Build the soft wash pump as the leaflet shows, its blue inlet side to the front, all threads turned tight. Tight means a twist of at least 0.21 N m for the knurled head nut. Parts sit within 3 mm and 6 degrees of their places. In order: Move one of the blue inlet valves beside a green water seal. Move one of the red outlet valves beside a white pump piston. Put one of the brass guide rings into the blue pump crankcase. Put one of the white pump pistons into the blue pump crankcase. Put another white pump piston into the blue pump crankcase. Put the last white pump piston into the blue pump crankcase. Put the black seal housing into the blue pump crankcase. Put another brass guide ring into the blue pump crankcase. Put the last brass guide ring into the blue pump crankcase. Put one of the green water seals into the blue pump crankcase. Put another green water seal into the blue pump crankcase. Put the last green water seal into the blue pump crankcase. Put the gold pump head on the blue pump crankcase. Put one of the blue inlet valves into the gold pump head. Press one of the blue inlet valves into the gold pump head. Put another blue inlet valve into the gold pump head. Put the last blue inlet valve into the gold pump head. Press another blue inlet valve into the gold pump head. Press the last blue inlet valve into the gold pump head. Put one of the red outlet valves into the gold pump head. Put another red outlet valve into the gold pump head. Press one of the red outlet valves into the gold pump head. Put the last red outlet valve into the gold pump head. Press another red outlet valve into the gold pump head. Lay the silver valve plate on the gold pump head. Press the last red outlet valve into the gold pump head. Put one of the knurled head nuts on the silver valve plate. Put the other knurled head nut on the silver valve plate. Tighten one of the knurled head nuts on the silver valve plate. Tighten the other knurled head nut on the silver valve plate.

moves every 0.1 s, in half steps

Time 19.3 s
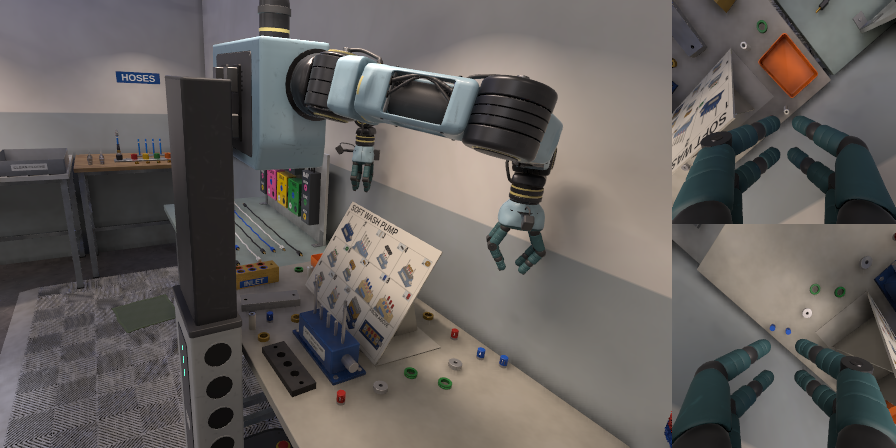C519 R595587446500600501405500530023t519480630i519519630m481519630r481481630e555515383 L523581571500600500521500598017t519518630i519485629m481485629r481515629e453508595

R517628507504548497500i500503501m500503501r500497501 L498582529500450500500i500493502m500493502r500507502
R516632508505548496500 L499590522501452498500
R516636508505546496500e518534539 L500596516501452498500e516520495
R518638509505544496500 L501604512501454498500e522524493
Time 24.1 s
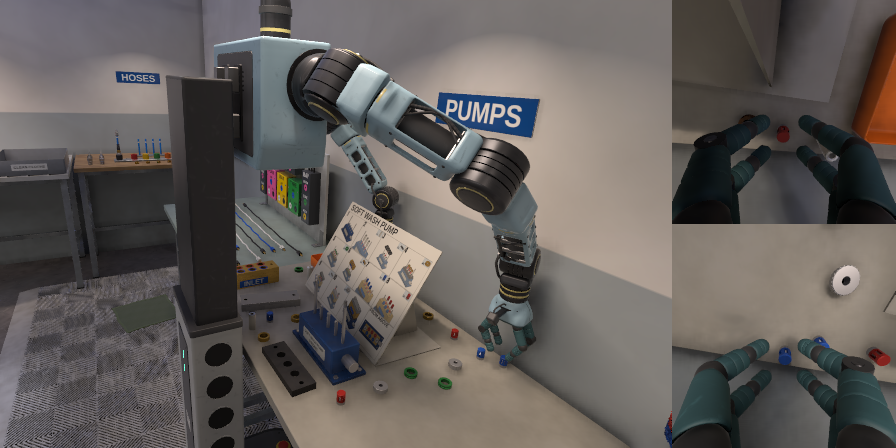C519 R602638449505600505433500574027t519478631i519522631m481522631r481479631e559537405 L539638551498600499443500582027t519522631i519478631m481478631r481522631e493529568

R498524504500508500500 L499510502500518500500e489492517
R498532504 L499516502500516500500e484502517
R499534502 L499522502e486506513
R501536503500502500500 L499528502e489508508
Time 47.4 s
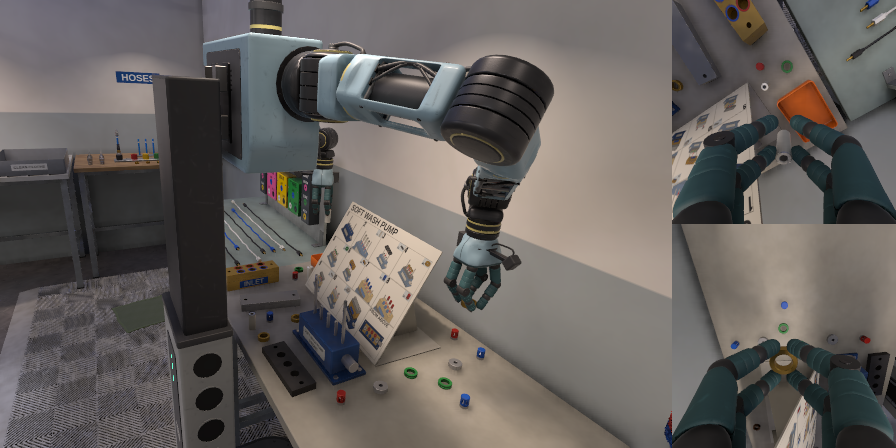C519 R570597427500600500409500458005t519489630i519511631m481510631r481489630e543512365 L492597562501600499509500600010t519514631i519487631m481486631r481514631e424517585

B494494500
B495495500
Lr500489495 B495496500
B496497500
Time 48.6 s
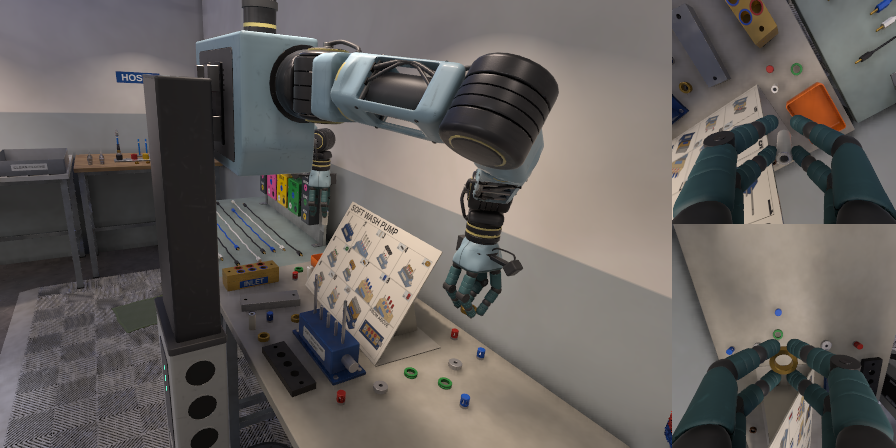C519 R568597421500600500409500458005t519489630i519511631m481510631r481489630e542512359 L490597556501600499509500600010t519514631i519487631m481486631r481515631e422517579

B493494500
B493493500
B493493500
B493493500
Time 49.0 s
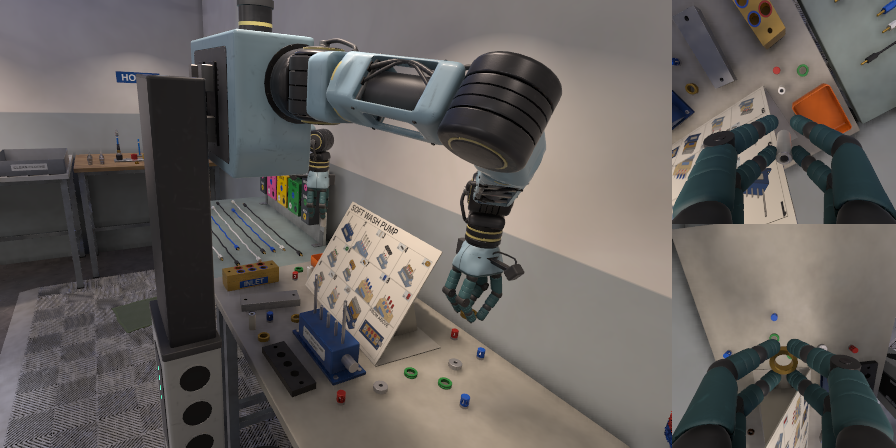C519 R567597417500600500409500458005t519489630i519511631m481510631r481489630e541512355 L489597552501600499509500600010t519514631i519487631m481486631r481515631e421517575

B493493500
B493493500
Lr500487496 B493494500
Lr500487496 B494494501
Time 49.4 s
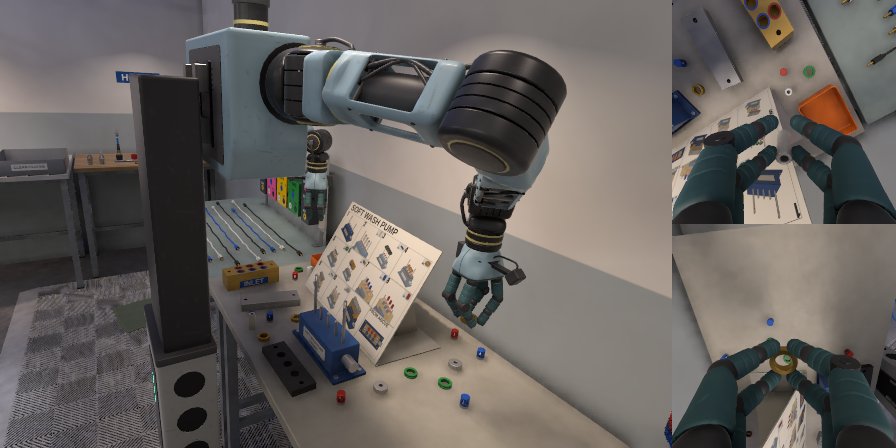C519 R566597413500600500409500458005t519489630i519511631m481510631r481489630e539512351 L488597548501600499509500600010t519514631i519487631m481486631r481515631e420517571

Lr500487495 B495495500
B496496500
B497497500
Lm500512496
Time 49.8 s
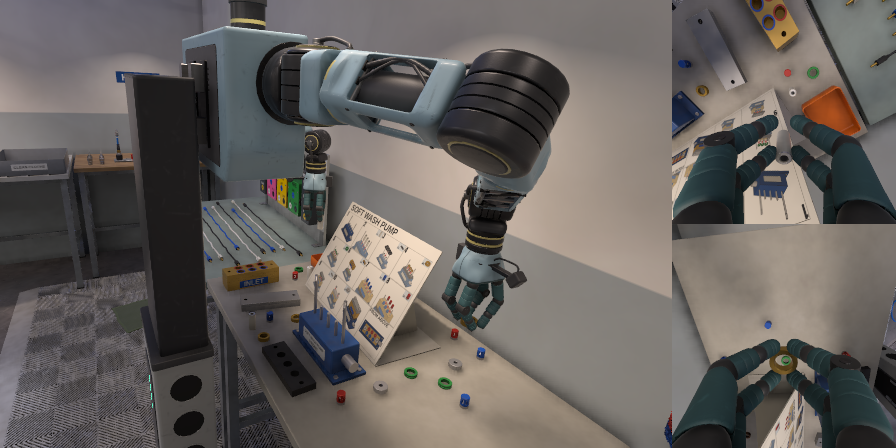C519 R565597411500600500409500458005t519489630i519511631m481510631r481489630e539512348 L487597546501600499509500600010t519514631i519487631m481486631r481514631e419517568

B499499500
hold
Lr500487494 B498499500
B497498500
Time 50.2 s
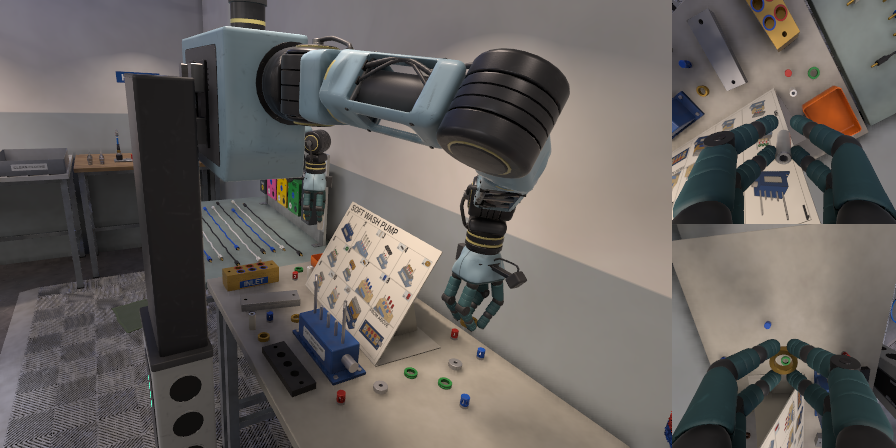C519 R565597410500600500409500458005t519489630i519511631m481510631r481489630e539512348 L487598546501600499509501600010t519514631i519487631m481485631r481514631e419517568

B496496500
Lm500513495 B495495500
B494494500
B493494500
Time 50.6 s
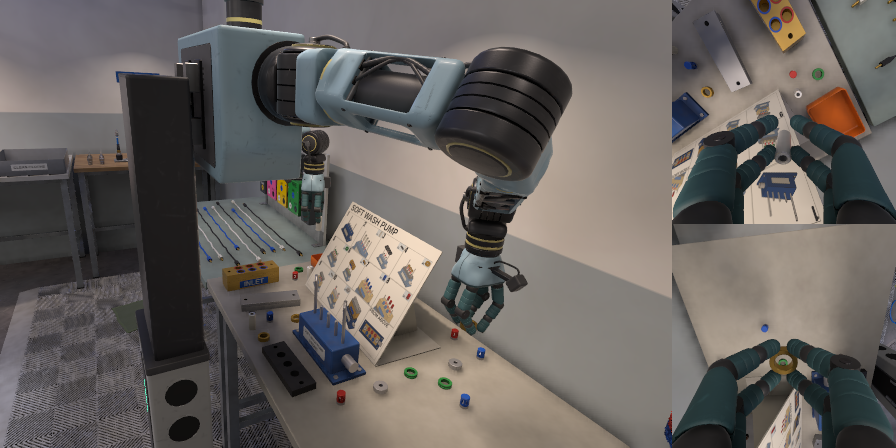C519 R564597407500600500409500458005t519489630i519511631m481510631r481489630e538512345 L486597542501600499509500600010t519514631i519487631m481485632r481514631e418517565

Lr500488495 B493493500
Lm500514494 B493493500
B493493500
B493493500
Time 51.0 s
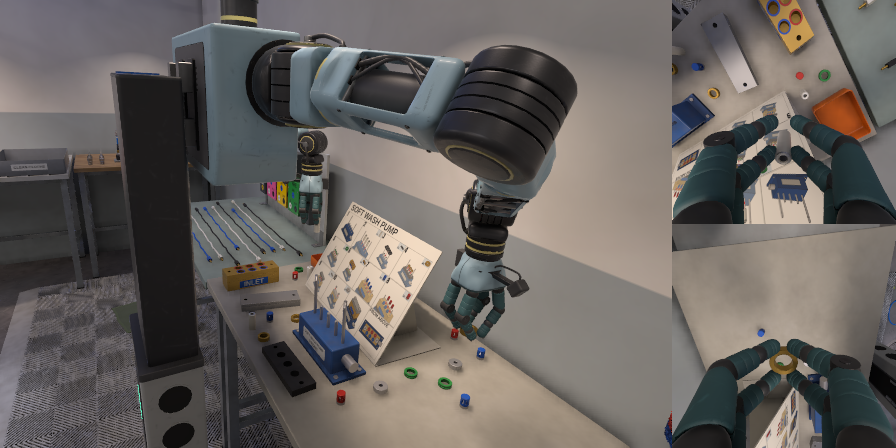C519 R563597403500600500409500458005t519489630i519511631m481510631r481489630e537512341 L485597538501600499509500600010t519514631i519487631m481485631r481514631e417517561

B493493500
B493494500
B494495500
B495495500
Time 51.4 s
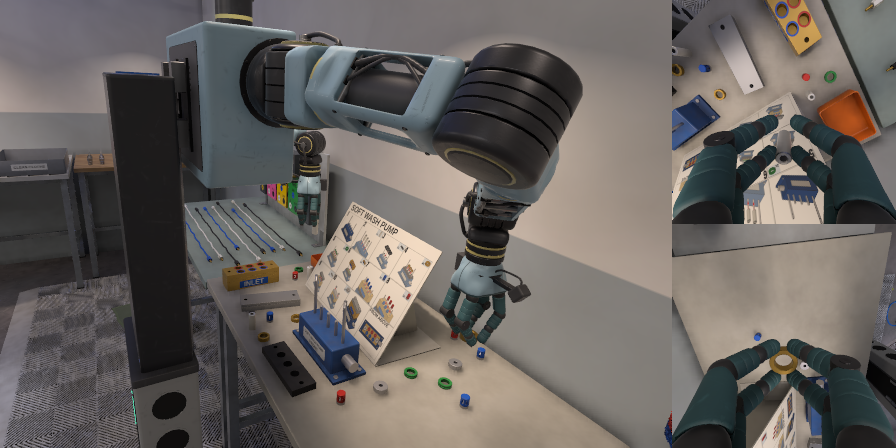C519 R562597399500600500409500458005t519489630i519511631m481510631r481489630e535512337 L484597534501600500509500600010t519514631i519487631m481486631r481514631e416517557

B496496500
Lm500514494 B497497500
B498498500
hold
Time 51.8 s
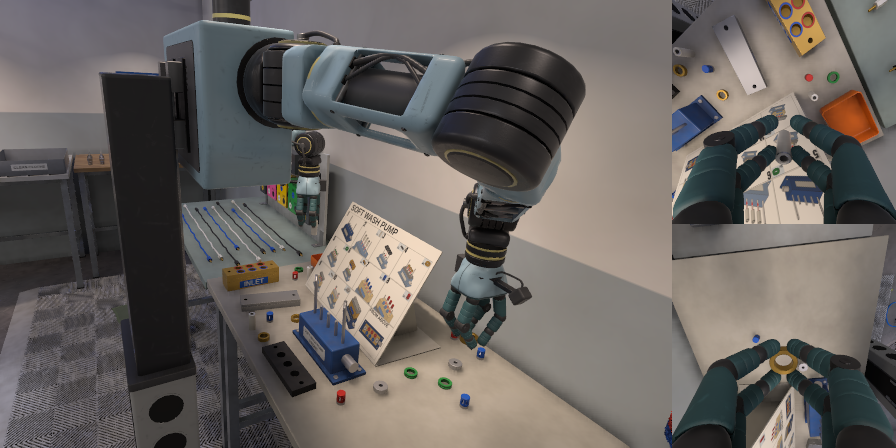C519 R561597398500600500409500458005t519489630i519511631m481510631r481489630e535512335 L483597533501600499509500600010t519514631i519487631m481486631r481514631e415517555

B499499500
B497497500
B495496501
B494495501
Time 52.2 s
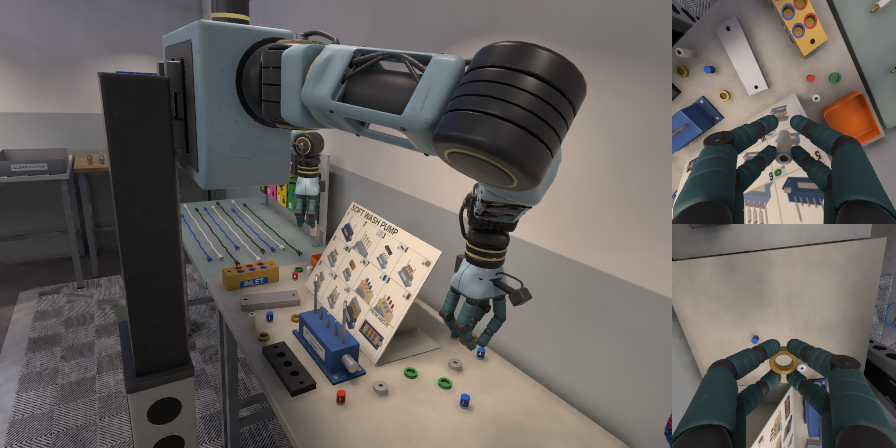C519 R561597396500600500409500458005t519489630i519511631m481510631r481489630e534512334 L483598532501600499508501600010t519514631i519487631m481486631r481514631e415517553

Lr500487496 B494494500
B494494499
B495495500
hold
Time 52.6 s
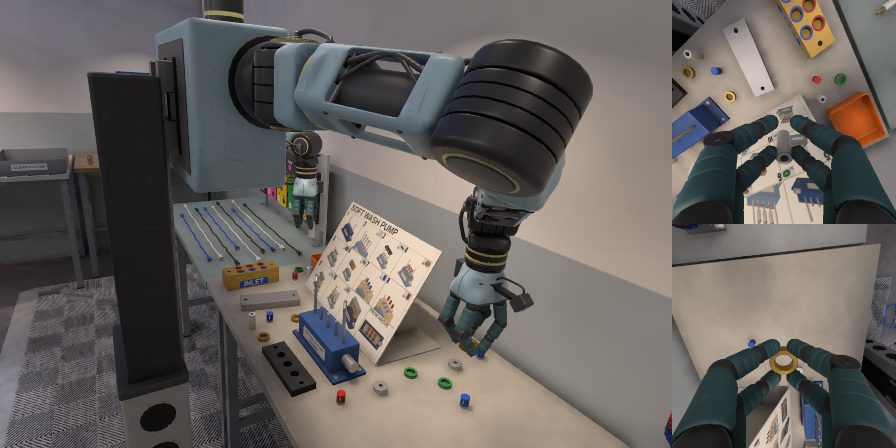C519 R560597393500600500409500458005t519489630i519511631m481510631r481489630e534512330 L482597528501600500508500600010t519514631i519487631m481486631r481515632e414517550

Lr500486495
hold
Lr500486494
hold
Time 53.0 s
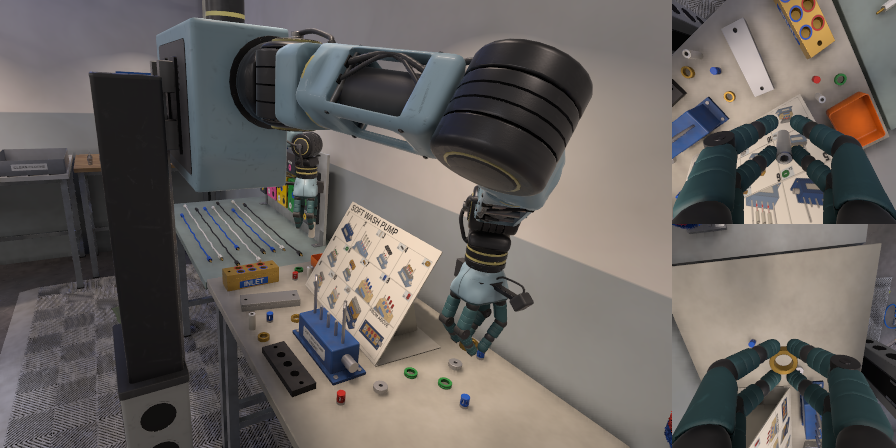C519 R560597393500600500409500458005t519489630i519511631m481510631r481489630e534512330 L482598528501600499508501600010t519514631i519487631m481486631r481515632e414517550

hold
hold
Lr500486494
hold
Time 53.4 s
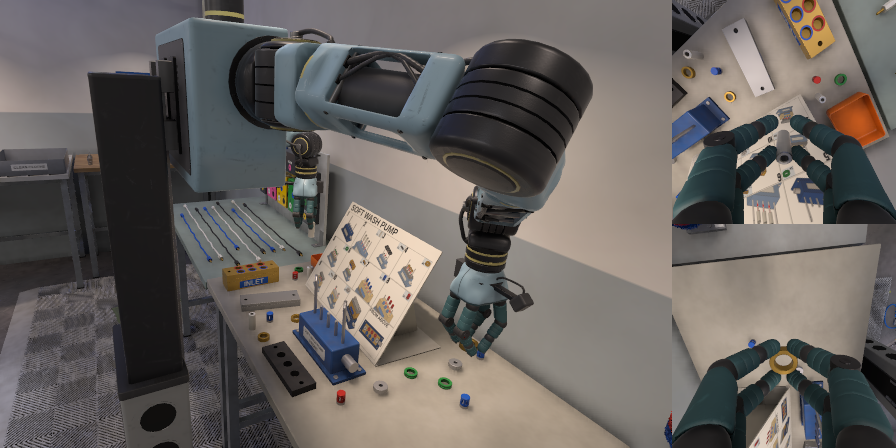C519 R560597393500600500409500458005t519489630i519511631m481510631r481489630e534512330 L482597528501600499508500600010t519514631i519487631m481486631r481514632e414517550

hold
R497506501 L498506499
R496518498e490512490 L496518498e491506500
R496536498e490530490 L496536498r500486493e491526500
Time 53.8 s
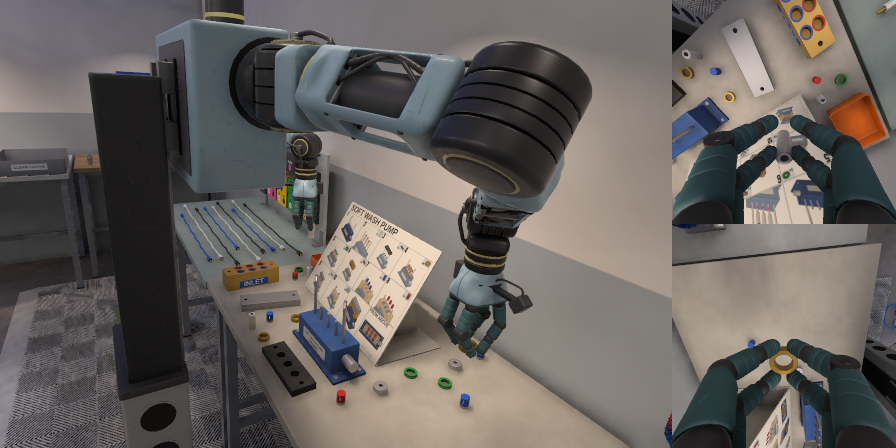C519 R560599393500600500409500458005t519489630i519511631m481510631r481489630e534512330 L482599528501600499508500600010t519514631i519487631m481486631r481514631e414518550

R498554499e491548491 L498554499m500513495e491544500
R499566502e492556494 L500566500e494552499
R501568503e492558494 L500568500e494552499
R502562501e490554493 L500562500e494548499
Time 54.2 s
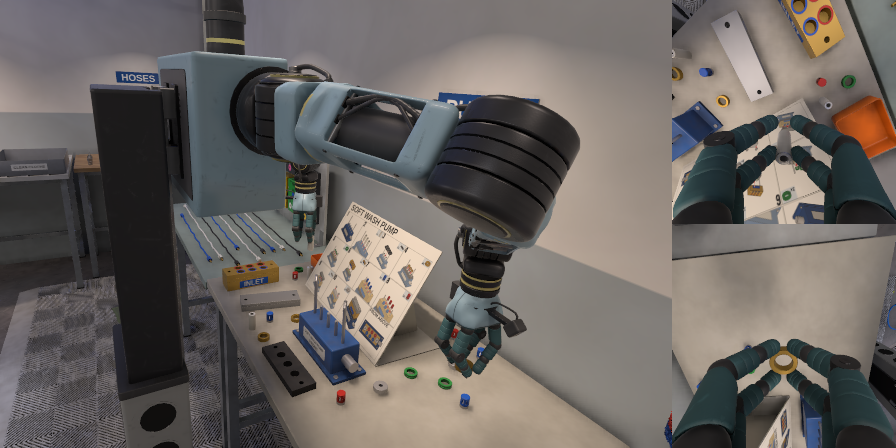C519 R560609393500600500409500458005t519489630i519511631m481510631r481489630e534521330 L481609528501600499508500600010t519514631i519487631m481486631r481514631e414527550

R500546500e488546489 L500546500r500486494e489538499
L498526499
Lr500485494
Lm500514495
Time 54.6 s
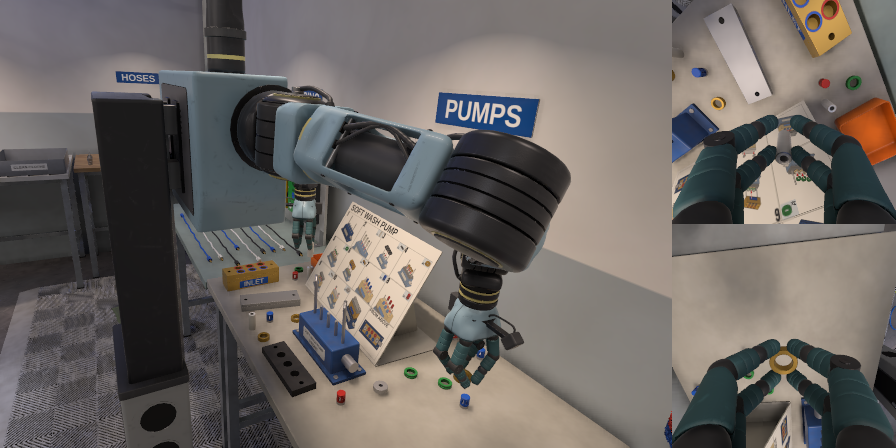C519 R560613393500600500409500458005t519489630i519511631m481510631r481489630e533527330 L481613528501600499508500600010t519514631i519487631m481486631r481514631e413533550

hold
Lr500485495
hold
hold
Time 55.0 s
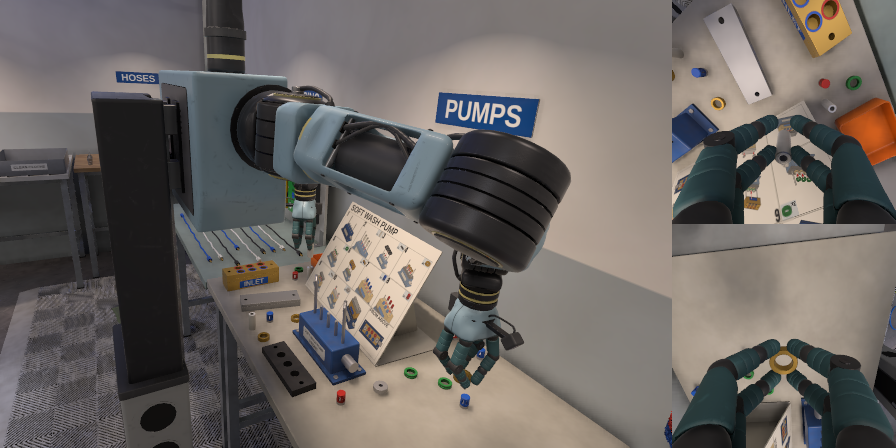C519 R560613393500600500409500458005t519489630i519511631m481510631r481489630e533527330 L481613528501600499508500600010t519514631i519487631m481485631r481514631e413533550

hold
L507488488
L520474472500502500500m500515494r500486494
L540470442
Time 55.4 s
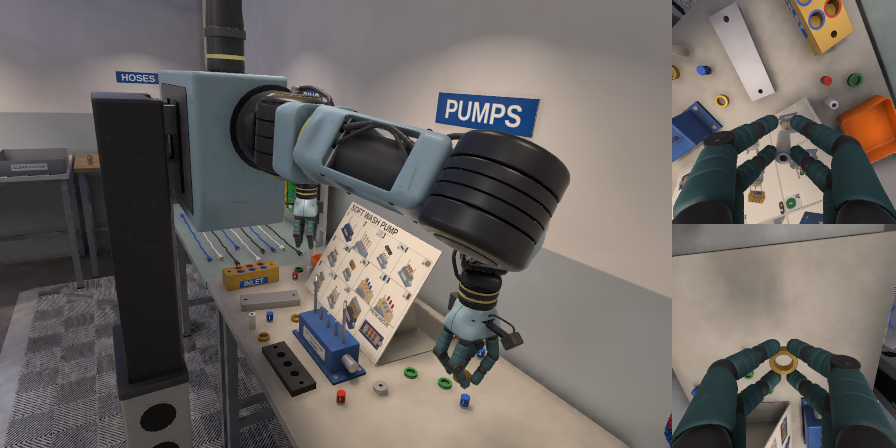C519 R560613393500600500409500458005t519489630i519511631m481510631r481489630e533527330 L483610525501600499509501600010t519514631i519487631m481485631r481514631e414533550

L559474416500504500500
L567480395500504500500
L565484383500506500500e615514500
L550486373m500515493e616516491
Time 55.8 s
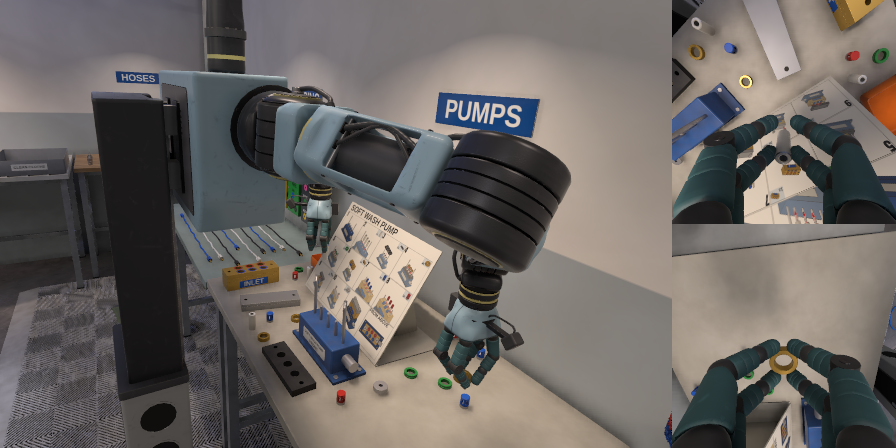C519 R560613393500600500409500458005t519489630i519511631m481510631r481489630e533527330 L494607509501600500511500599010t519514631i519487631m481485631r481514631e429537551

L535486367501506498500e612514485
L514486363e605516477
L498486363499506497500r500486494e600516470
L484494364m500515494e599518460
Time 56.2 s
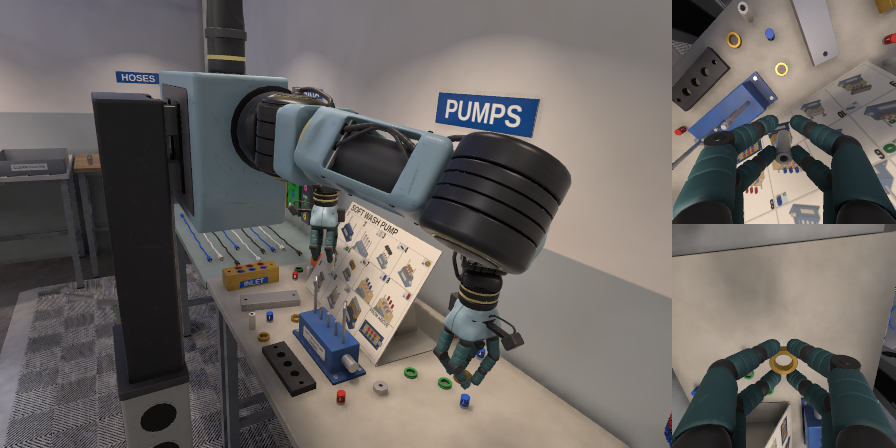C519 R560613393500600500409500458005t519489630i519511631m481510631r481489630e533528330 L497604486502600500514499599010t519514631i519487631m481486631r481514631e448542547

L478506368498506499500
L477528386
L480550410498504499500
L485560442
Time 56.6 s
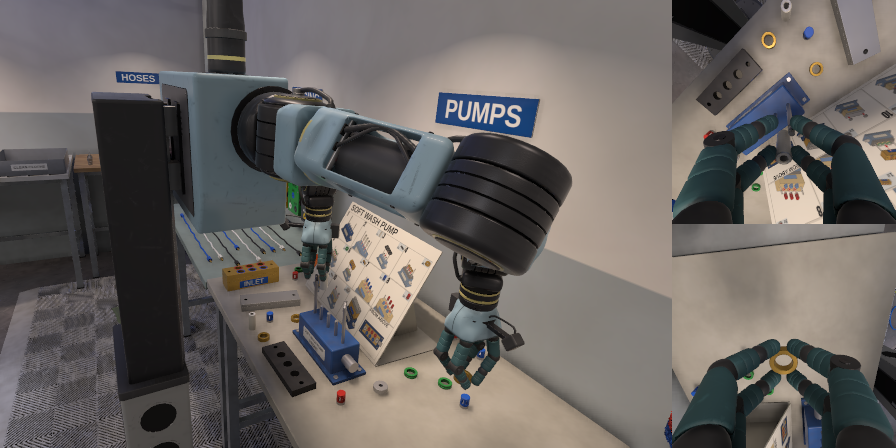C519 R560613393500600500409500458005t519489630i519511631m481510631r481489630e533528330 L494609468502600500517499599010t519514631i519487631m481486631r481514631e461548538

L491556470
L495538488m500516494
hold
L497508501
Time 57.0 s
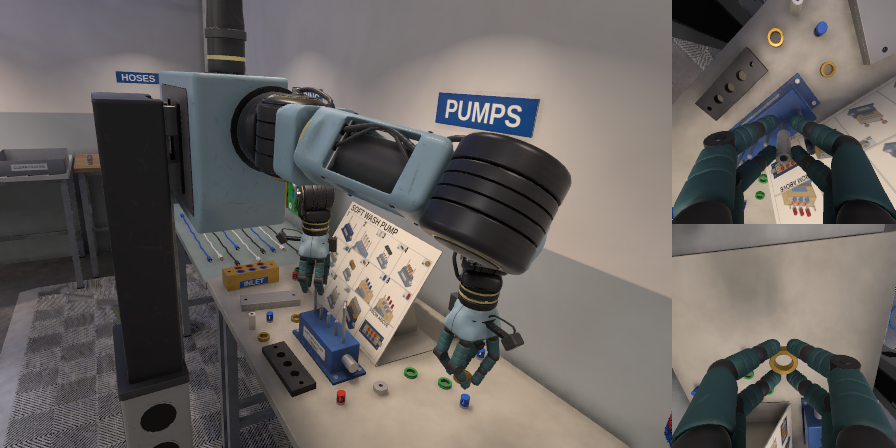C519 R560613393500600500409500458005t519489630i519511631m481510631r481489630e533528330 L493614465502600500517500599010t519514631i519487631m481486631r481514631e463553535

hold
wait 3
L499504502m500516493r500486493
hold
hold
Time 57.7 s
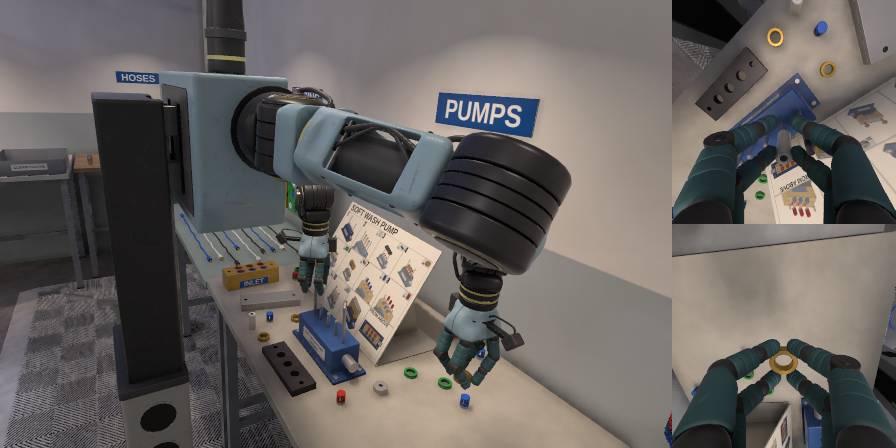C519 R560613393500600500409500458005t519489630i519511631m481510631r481489630e533528330 L493615466502600500517500598010t519514631i519487631m481486631r481514631e463553535

hold
L498502499
L499502497
L499504497
L501506498r500485494
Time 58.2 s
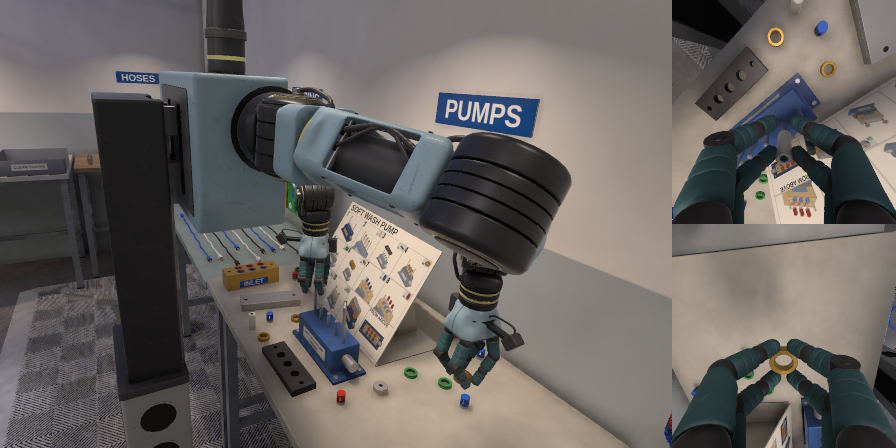C519 R560613393500600500409500458005t519489630i519511631m481510631r481489630e533528330 L493615465502600500517500598010t519514631i519487631m481486631r481514631e463553535

L500508500
L498510499
L498514499r500485495
L498516499
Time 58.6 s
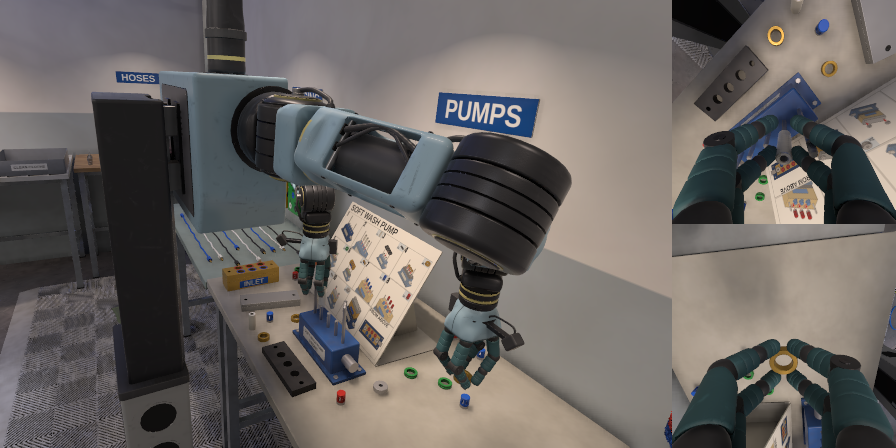C519 R560613393500600500409500458005t519489630i519511631m481510631r481489630e533528330 L493616465502600500517500599010t519514631i519487631m481486631r481514631e463553535

L497522501
L497526501
L497532501500500500500
L499536502
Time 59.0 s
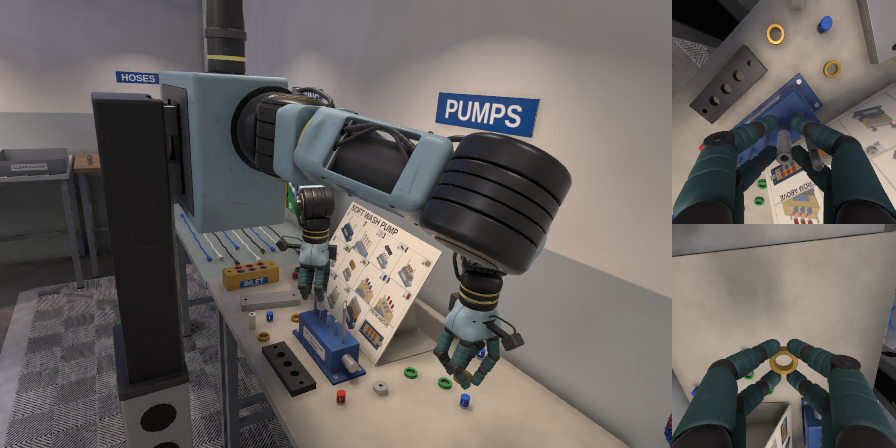C519 R560613393500600500409500458005t519489630i519511631m481510631r481489630e533528330 L493620465502600500517500599010t519514631i519487631m481486631r481515631e462555534

L498538499
L498536499r500484494
L497528501
L497520501m500515494
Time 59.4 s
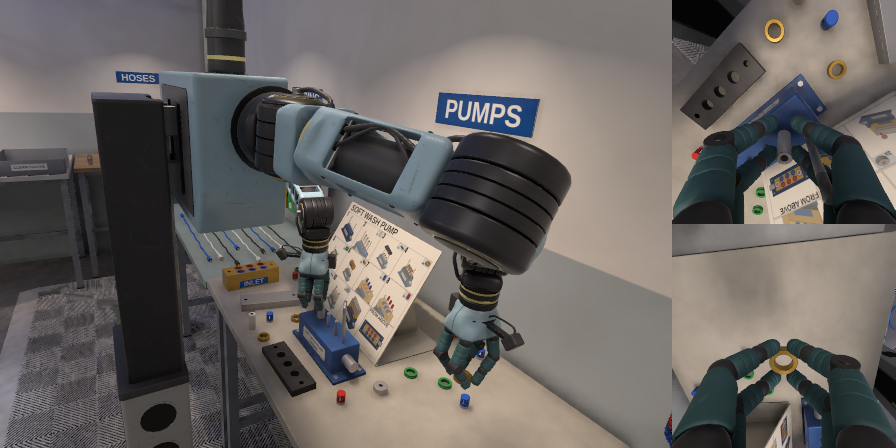C519 R560613393500600500409500458005t519489630i519511631m481510631r481489630e533528330 L493625465502600500517500598010t519514631i519487631m481486631r481515631e462557533

hold
L500506500
Lr500484493
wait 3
Lt500506500i500494501m500509495r500490494
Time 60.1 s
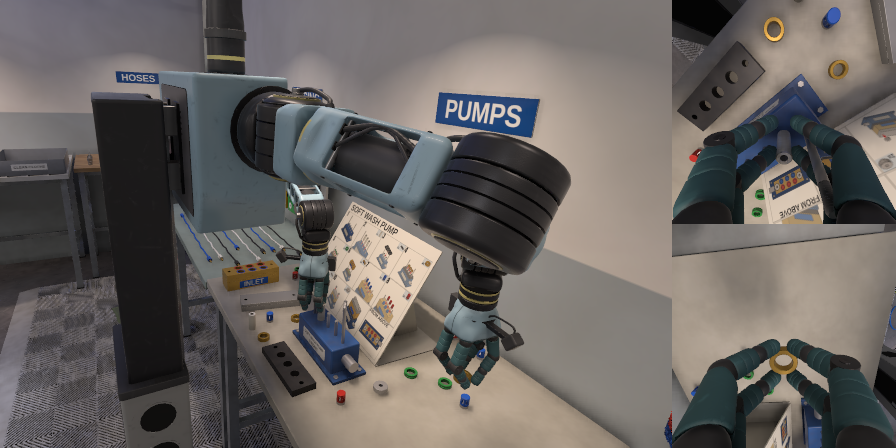C519 R560613393500600500409500458005t519489630i519511631m481510631r481489630e533528330 L493626465502600500517500598010t519514631i519487631m481486631r481514631e462557533

Li500493500m500508495r500491494
Lm500507495r500492494
Li500497500m500506496r500493495
Lt500501500m500505497r500494497
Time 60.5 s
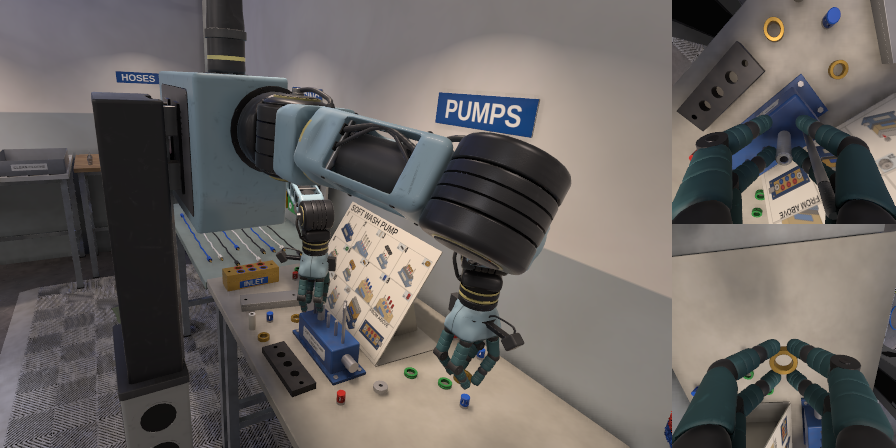C519 R560613393500600500409500458005t519489630i519511631m481510631r481489630e533528330 L493626465502600500517500598023t519519631i519480631m481485629r481515629e462557533

Lm500504498r500495498
Lm500503498r500496498
L498500499m500502499r500497499
L498496499m500501499
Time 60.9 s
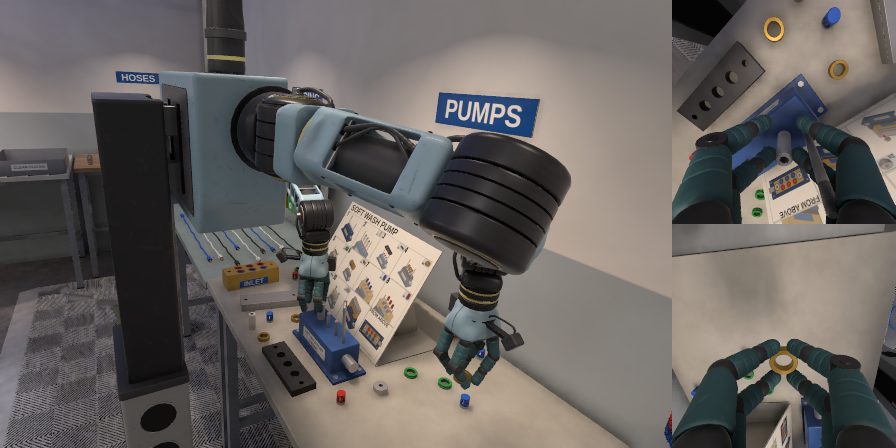C519 R560613393500600500409500458005t519489630i519511631m481510631r481489630e533528330 L493626465502600500517500598023t519520631i519480631m481485629r481515629e462557533

L498478499m500501500r500498500e510472510
L499454502m500500501r500499501
L499422506500502500500m500499501r500500501
L496400516500506500500t500502500i500498500m500496501r500503501
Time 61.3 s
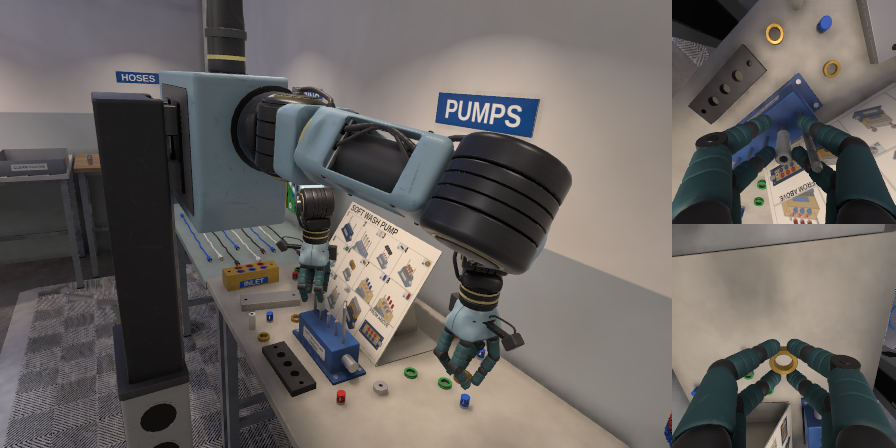C519 R560613393500600500409500458005t519489630i519511631m481510631r481489630e533527330 L493617466502600500518500598023t519520631i519480631m481483630r481516630e463554535

L493400544500514500500m500496501r500504501
L489412576499524502500m500495501r500505501
L485434605501530503500r500504501
L482456622501532503500
